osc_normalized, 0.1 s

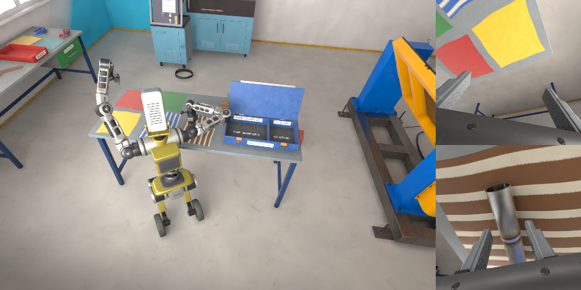R 229 -305 41, -27 0 -96, 81 -54 -23, 50. L 476 201 423, 33 9 -94, -26 97 0, 110. Base. Camera -1138 159 1386, 61 -31 -73, -43 -90 2

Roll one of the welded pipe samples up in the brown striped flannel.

[0.018, -0.007, 0.075, -0.006, -0.001, 0.000, 0.08, 0.000, 0.000, 0.000, 0.000, 0.000, 0.000, -1.00, 0.000, 0.000, 0.000]
